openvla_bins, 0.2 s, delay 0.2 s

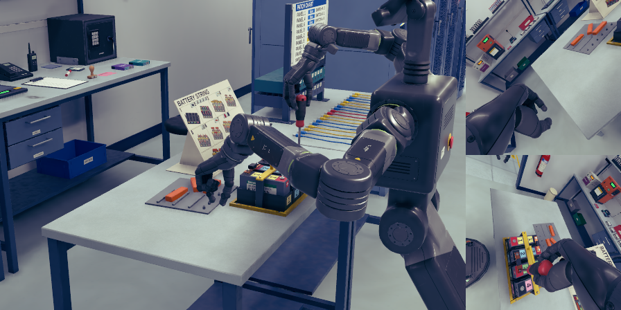R 217 -164 2046, 16 92 35, -93 26 -25, 26, tips 17 29 126, 23 71 129, 2 69 129, -10 41 66, -22 39 60. L -38 106 1563, 0 95 31, 81 18 -55, 6, tips 16 -32 124, 16 -62 126, 6 -43 74, -10 -40 66, -22 -39 59. Base. Camera 792, 0 -95 -31

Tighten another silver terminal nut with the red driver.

129 129 127 128 188 147 30 128 128 128 128 128 128 128 128 128 128 128 128 128 128 128 128 128 128 128 128 128 16 128 128 128 128 128 128 128 128 128 128 128 128 128 128 128 128 128 128
